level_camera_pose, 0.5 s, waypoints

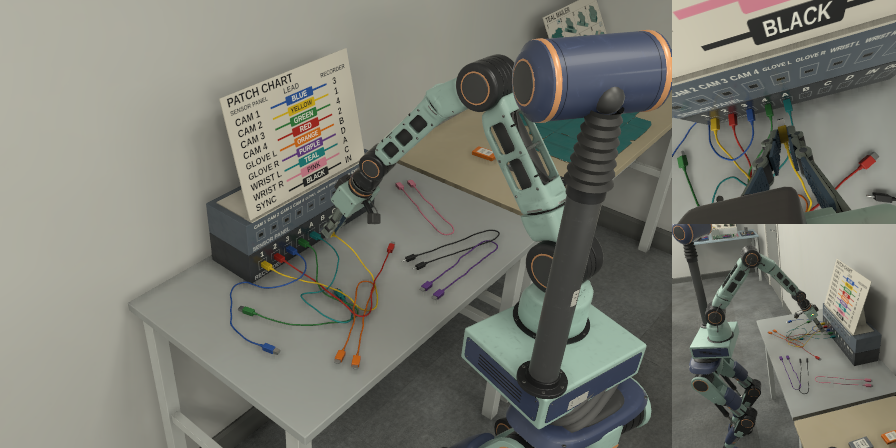R -6 1039 1495, -37 87 32, 66 0 75, 14. Base. Camera 1149, 0 57 82, 100 0 0
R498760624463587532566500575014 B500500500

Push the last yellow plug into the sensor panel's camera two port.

R478748607464587533567500574000
